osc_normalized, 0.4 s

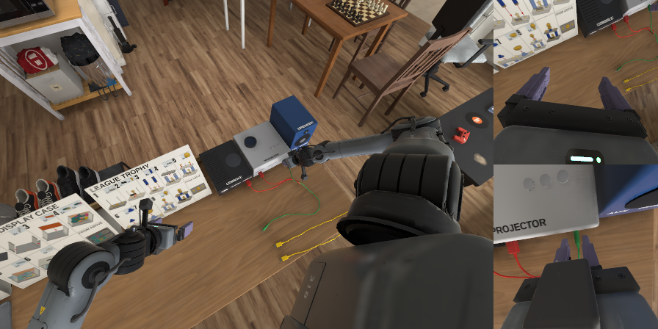R 241 -567 67, 36 -22 -91, -51 -86 0, 26. L 443 -33 337, 11 -42 -90, -92 -39 7, 94. Base. Camera 191 -54 981, 22 -39 -90, -87 -50 0

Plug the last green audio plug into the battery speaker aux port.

[-0.074, 0.293, 0.122, -0.003, 0.001, 0.412, 0.33, 0.000, 0.000, 0.000, 0.000, 0.000, 0.000, -1.00, 0.000, 0.000, 0.000]
